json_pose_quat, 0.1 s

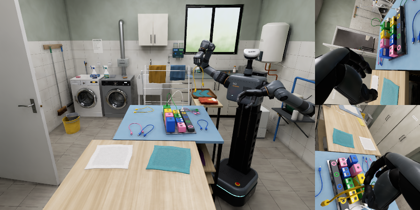R 329 -333 496, 1 0 -100, 100 5 1, 0, tips 16 37 109, 24 50 109, 6 45 63, -14 43 56. L 536 203 320, 63 -20 -75, -1 97 -26, 37, tips 17 -20 124, 26 -73 125, 6 -73 125, -15 -73 121. Base. Camera 1724 697 736, -62 -71 -34, -75 66 0
{"right": {"position": [0.329, -0.333, 0.496], "rotation": [0.002, 0.687, 0.726, 0.002], "gripper": 0.000, "thumb": [0.016, 0.037, 0.109], "index": [0.024, 0.050, 0.109], "middle": [0.006, 0.045, 0.063], "ring": [-0.014, 0.043, 0.056]}, "left": {"position": [0.536, 0.203, 0.320], "rotation": [0.328, -0.046, 0.936, -0.122], "gripper": 0.037, "thumb": [0.017, -0.020, 0.124], "index": [0.026, -0.073, 0.125], "middle": [0.006, -0.073, 0.125], "ring": [-0.015, -0.073, 0.121]}, "base": [0.000, 0.000, 0.000]}

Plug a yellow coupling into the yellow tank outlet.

{"right": {"position": [0.327, -0.333, 0.496], "thumb": [0.018, 0.047, 0.104], "index": [0.023, 0.042, 0.104]}, "left": {"position": [0.535, 0.202, 0.320], "gripper": 0.036, "index": [0.026, -0.073, 0.124], "middle": [0.006, -0.074, 0.125], "ring": [-0.015, -0.074, 0.122]}, "base": [-0.003, 0.000, -0.113]}
